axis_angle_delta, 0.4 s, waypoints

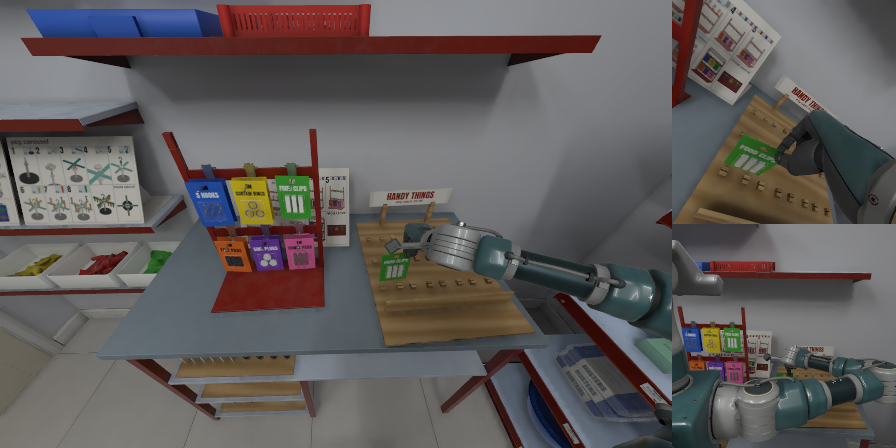R 533 -278 180, 23 -3 -97, 96 -15 23, 0, tips 15 41 124, 16 53 126, 7 45 64, -10 41 58, -21 41 53. Base. Camera 137 -19 626, 77 -12 -62, -16 -99 0

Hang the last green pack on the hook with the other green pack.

position: 0.1 6.7 5.0; rotation: 0.29 0.95 -0.10 0.6; thumb: 0.1 0.7 -0.2; index: 0.1 -0.7 -0.2; middle: 0.0 0.0 0.0; ring: 0.0 0.0 0.0; little: 0.1 0.0 0.0
base: 0.0 0.0 0.0
